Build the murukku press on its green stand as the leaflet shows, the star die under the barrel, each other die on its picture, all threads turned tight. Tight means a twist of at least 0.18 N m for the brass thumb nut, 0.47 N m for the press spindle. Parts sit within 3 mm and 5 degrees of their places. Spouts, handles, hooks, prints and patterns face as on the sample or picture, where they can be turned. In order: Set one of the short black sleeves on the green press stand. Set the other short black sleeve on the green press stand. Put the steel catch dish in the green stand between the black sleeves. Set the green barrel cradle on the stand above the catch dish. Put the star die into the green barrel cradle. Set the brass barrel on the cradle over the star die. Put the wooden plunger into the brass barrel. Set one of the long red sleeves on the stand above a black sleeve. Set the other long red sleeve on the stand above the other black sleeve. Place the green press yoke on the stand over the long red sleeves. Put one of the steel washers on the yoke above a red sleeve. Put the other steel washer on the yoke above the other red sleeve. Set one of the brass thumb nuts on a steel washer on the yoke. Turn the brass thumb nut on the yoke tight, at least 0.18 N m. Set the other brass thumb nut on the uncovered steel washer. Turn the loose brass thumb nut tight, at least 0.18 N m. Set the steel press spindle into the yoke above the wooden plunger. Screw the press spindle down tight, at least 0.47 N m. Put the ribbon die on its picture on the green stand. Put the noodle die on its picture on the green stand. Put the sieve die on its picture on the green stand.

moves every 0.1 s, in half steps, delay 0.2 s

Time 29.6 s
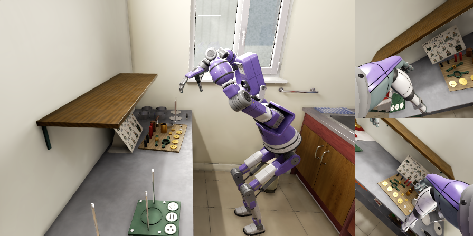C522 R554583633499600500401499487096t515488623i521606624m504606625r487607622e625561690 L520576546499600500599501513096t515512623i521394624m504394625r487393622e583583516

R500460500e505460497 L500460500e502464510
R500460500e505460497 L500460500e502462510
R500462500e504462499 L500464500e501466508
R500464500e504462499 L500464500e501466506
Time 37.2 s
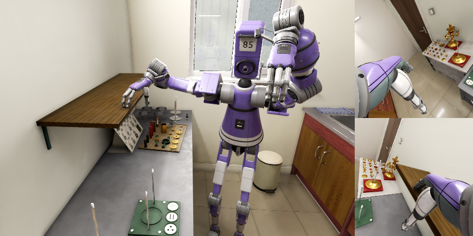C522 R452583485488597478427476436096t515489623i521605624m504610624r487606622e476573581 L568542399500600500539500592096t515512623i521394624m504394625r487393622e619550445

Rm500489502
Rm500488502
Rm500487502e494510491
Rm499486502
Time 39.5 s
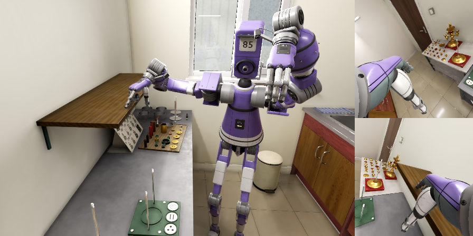C522 R453583485490597478427478435072t515488623i515607623m506544575r490540567e474576579 L568542399500600500539500592096t515512623i521394624m504394625r487393622e619550445

Ri499497501 E438523
Ri499496501 E409534
E393540
E397538
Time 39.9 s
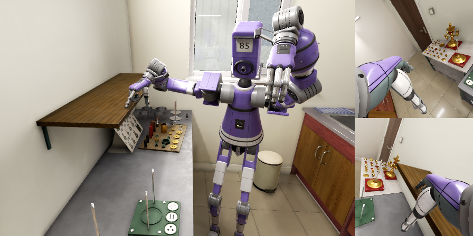C522 R453583485490597478427478435072t515488623i515607623m506544575r490540566e474576579 L568542398500600500539500592096t515512623i521394624m504394625r487393622e619550445

Ri499495501 E422529
Ri499494502
Ri499492502
Ri500490503
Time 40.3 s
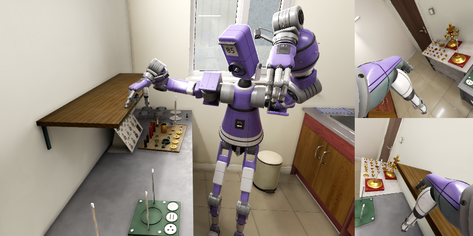C522 R453583485490597478427478435072t515488623i515606623m506544575r490540566e474576579 L568542398500600500539500592096t515512623i521394624m504394625r487393622e619550445

Ri500489503
Ri500488503
Ri500487503
Ri499487503
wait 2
Ri500487503
hold
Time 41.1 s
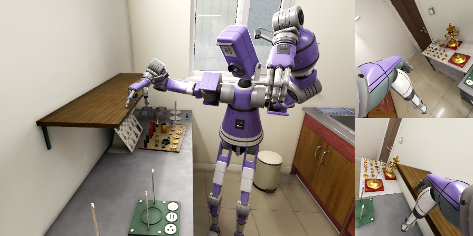C522 R452583485489597478427477436070t515488623i515604624m506544575r490540566e474576579 L568542398500600500539500592096t515512623i521394624m504394625r487393622e619550445

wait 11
Ri499488503
R501506503
R505496503
R512486501
R521484495503498499500
R531486487502496501500
R546492475501496503500i500509498
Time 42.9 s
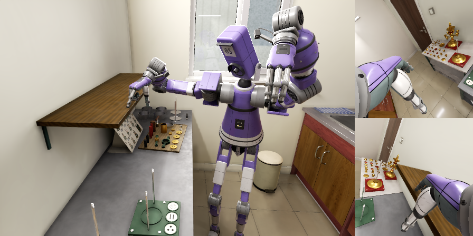C522 R454581485490597479427479435065t515488623i514594627m506544575r490540566e472581573 L568542398500600500539500592096t515512623i521394624m504394625r487393622e619550445

R559498465501494503500i501513497
R566504460499492504500
R564510459499490504500
R558524457499490504500i500502499
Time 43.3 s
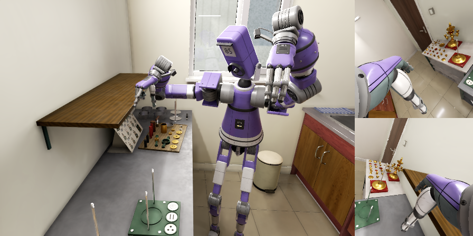C522 R467580478489597478431477432070t515488623i515604624m506544575r490540566e470588559 L568542398500600500539500592096t515512623i521394624m504394625r487393622e619550445

R547538459499494504500
R532556464501494506500
R518566466499494504500
R511566469499496504500
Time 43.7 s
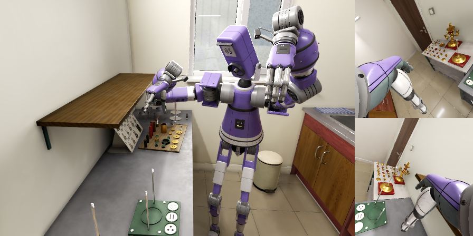C522 R477586470486596477435474428071t515488623i515605623m506544575r490540566e470593550 L568542398500600500539500592096t515512623i521394624m504394625r487393622e619550445

R508560474
R505542482499498502500
R504526491
R501512498
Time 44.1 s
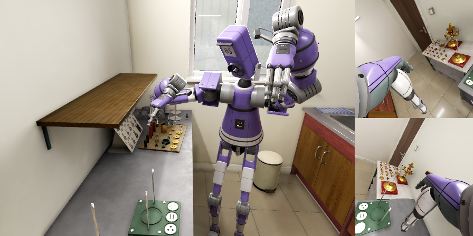C522 R479599463484596477438472427071t515488623i515606623m506544575r490540566e471598551 L568542398500600500539500592096t515512623i521394624m504394625r487393622e619550445

hold
hold
hold
hold
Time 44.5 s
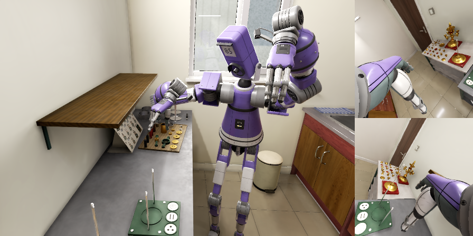C522 R479601463484596477438472426071t515488623i515606623m506544575r490540566e471599551 L568542398500600500539500592096t515512623i521394624m504394625r487393622e619550445

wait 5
Re506522487
Re513546473
Re517556463
R498500499e522556460
Re527556456
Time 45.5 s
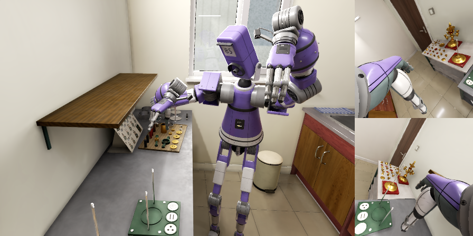C522 R479601463484596476438472426071t515488623i515606623m506544575r490540566e474606546 L568542398500600500539500592096t515512623i521394624m504394625r487393622e619550445

R500500500e526546462
R500502500502500501500e515526478
R500500500
hold
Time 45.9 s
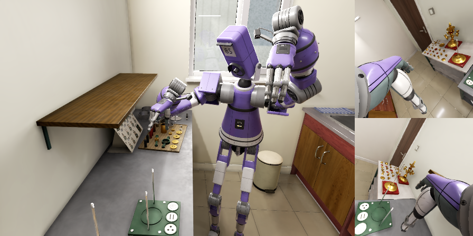C522 R479602463484596477438472426071t515488623i515606623m506544575r490540566e478616539 L568542398500600500539500592096t515512623i521394624m504394625r487393622e619550445

hold
hold
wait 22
R490488508500498500500t500503501i500489502e489484517
R479480520t500509501i500484502e479466539
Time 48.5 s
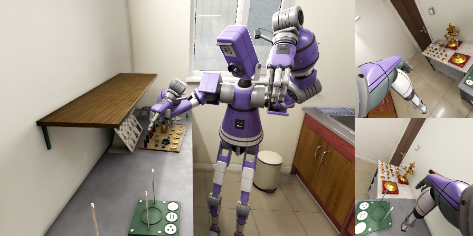C522 R479601463484596477439472426071t515488623i515606623m506544575r490540566e478616539 L568542398500600500539500592096t515512623i521394624m504394625r487393622e619550445

R463486538498498499500t500511501i500484501e476458575
R450502553501500496500t500512500i500487500e482466599
R449526562506506494500t500511500i500488500e498488593
R453548562511512495500t500512500i500487500e512512575
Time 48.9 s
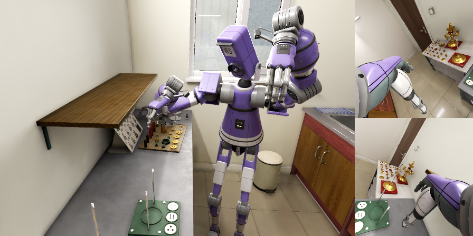C522 R473599469485596477439472426052t515498625i515588625m506544575r490540566e474608554 L568542398500600500539500592096t515512623i521394624m504394625r487393622e619550445

R459564564513516492500t500512500i500495500
R464574565516520491500t500511500i500495500
R467576567516524491500t499500500i500499500
R466574571514526493500t500507499i501488498m500500498r500500498
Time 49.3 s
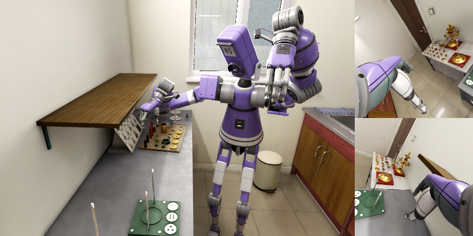C522 R463610483488598485431481430031t515513625i515576625m506544575r490540566e478614568 L568542398500600500539500592096t515512623i521394624m504394625r487393622e619550445

R463566576512526493500t500501500i499498500m500500499r500500499
R462556578511526495500t500504500i499501500m500500501
R463548584511526495500t501511499i501492499m500499500
R464544589508526496500t502524495i503478494m500500497r500500497
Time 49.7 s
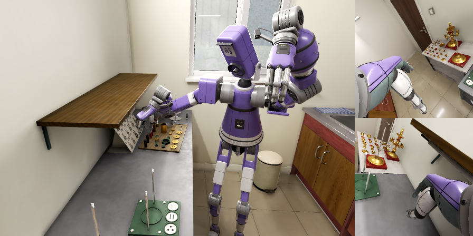C522 R456625499493600496419491443024t515518624i515570625m506544573r490540565e487624577 L568542398500600500539500592096t515512623i521394624m504394625r487393622e619550445

R470542591507524497500t500502500i500501500m500501500r500500501
R475544594506526499500t499491501i498513502m500500502
R481544593507528500500t499487502i498515503m500500502
R484544595507528500500
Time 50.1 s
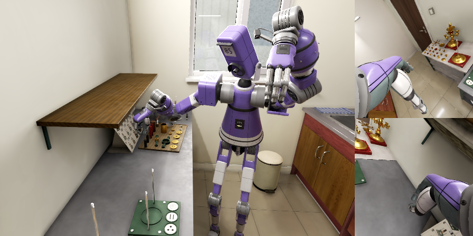C522 R448635519495600502409497459008t516530623i516563624m506544573r490540565e498631586 L568542398500600500539500592096t515512623i521394624m504394625r487393622e619550445

R488542593506526499500
R492542598506528499500
R495538598506528502500
R496538596506526502500
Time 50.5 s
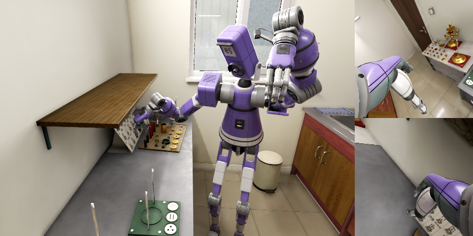C522 R445644541497600507402499479022t515521624i515573625m506544574r490540566e511637594 L568542398500600500539500592096t515512623i521394624m504394625r487393622e619550445

R497542597506526502500
R498542593506524502500
R496546596504524501500
R497546594504524501500
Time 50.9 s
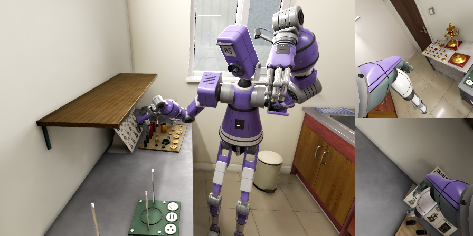C522 R444653562498599511400498498023t515520624i515573625m506544574r490540566e524639600 L568542398500600500539500592096t515512623i521394624m504394625r487393622e619550445

R498546593506524502500
R497548590506524502500
R498548585504524501500e528500509
R500548579503522499500
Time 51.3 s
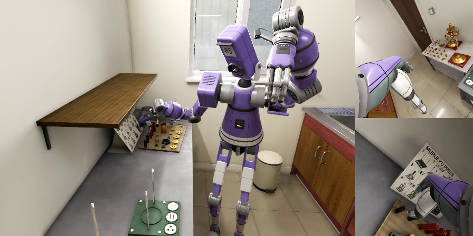C522 R444663583500599515401497517023t515520624i515573625m506544574r490540566e533641602 L568542398500600500539500592096t515512623i521394624m504394625r487393622e619550445

R500540558503514499500
R499528533503508499500
R500514514
hold
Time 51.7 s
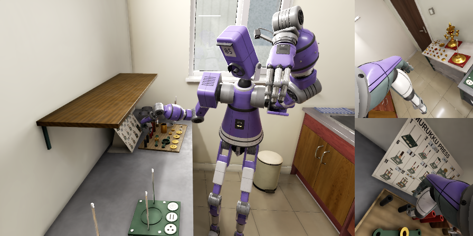C522 R444673599503599517405497530023t515520624i515573625m506544574r490540566e537641603 L568542399500600500539500592096t515512623i521394624m504394625r487393622e619550445

R498500499
R498500499
R500502500
R503512499
R504522501
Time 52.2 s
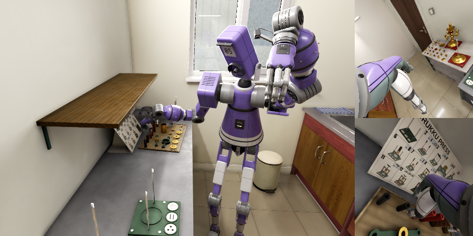C522 R444673599502598517405497530023t515520624i515573625m506544574r490540566e537641603 L568542398500600500539500592096t515512623i521394624m504394625r487393622e619550445

R504528501
R503530502
R502524501
R500516500
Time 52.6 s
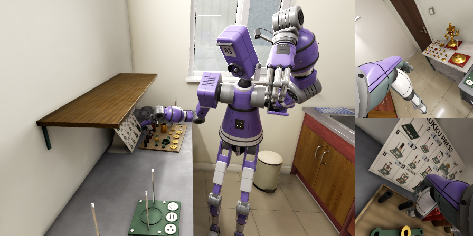C522 R444679600503598517405497530023t515520624i515573625m506544574r490540566e539643601 L568542398500600500539500592096t515512623i521394624m504394625r487393622e619550445

R500508500
hold
hold
R500498500500502500500t500503500i500498500
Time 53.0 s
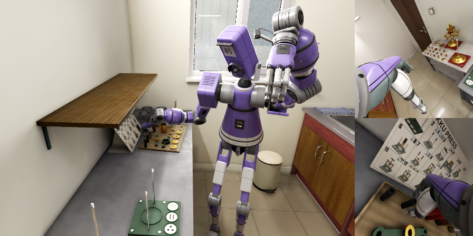C522 R444681600503598517405497530023t515520624i515573625m506544574r490540566e540643601 L568542398500600500539500592096t515512623i521394624m504394625r487393622e619550445

Rt500505500i500496500
R498500499i500496500
Rt500504500i500496500
R500500500t500503500i500495500
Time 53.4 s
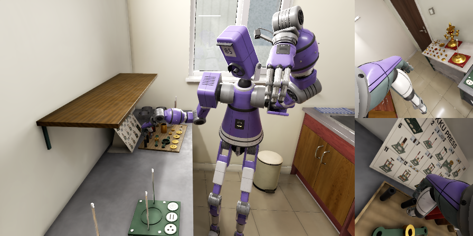C522 R444681600503598517405497531017t515524624i515570625m506543574r490540566e539643600 L568542398500600500539500592096t515512623i521394624m504394625r487393622e619550445

Rt500503500
Rt500503500i500495500
Rt500503500i500495500
Rt500504500i500495500
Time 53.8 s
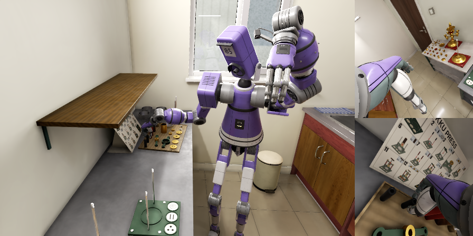C522 R444681600503598517405497531011t515528624i515565625m506543574r490540566e539643600 L568542398500600500539500592096t515512623i521394624m504394625r487393622e619550445

Ri501495500
Rt500500499i500498500
Rt500506498i501492497m500500499r500500499
Rt501513496i502486495m500500497r500500497
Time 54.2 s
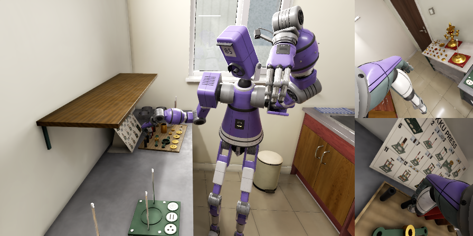C522 R444681600503598517405497531007t515530624i516561626m506543574r490540566e539643600 L568542398500600500539500592096t515512623i521394624m504394625r487393622e619550445

Rt502517495i503484494
Rm500500497r500500497
Rm500500497r500500497
Rm500500497r500500497
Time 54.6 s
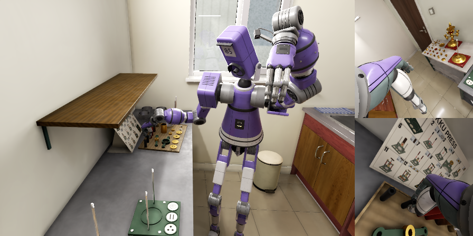C522 R444681600503598517405497531006t515531624i516559625m506544571r490540563e539643600 L568542398500600500539500592096t515512623i521394624m504394625r487393622e619550445

Rm500500497r500500497
hold
Rm500500497r500501497
hold
